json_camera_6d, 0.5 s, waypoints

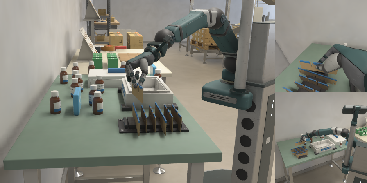R -2 -24 1077, 4 88 -47, -100 -1 -9, 0, tips 15 39 124, 16 53 126, 6 44 65. Base. Camera 393, 2 -97 -26
{"arm": {"position": [-0.002, -0.024, 1.077], "rotation": [0.082, -0.469, -0.879, -0.996, -0.006, -0.090], "gripper": 0.000, "thumb": [0.015, 0.039, 0.124], "index": [0.016, 0.053, 0.126], "middle": [0.006, 0.044, 0.065]}, "base": [0.000, 0.000, 0.000]}

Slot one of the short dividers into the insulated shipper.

{"arm": {"position": [-0.003, -0.024, 1.077], "rotation": [0.082, -0.468, -0.880, -0.996, -0.007, -0.089], "gripper": 0.000, "thumb": [0.016, 0.047, 0.122], "index": [0.017, 0.045, 0.124], "middle": [0.006, 0.044, 0.065]}, "base": [-0.016, 0.000, -0.030]}
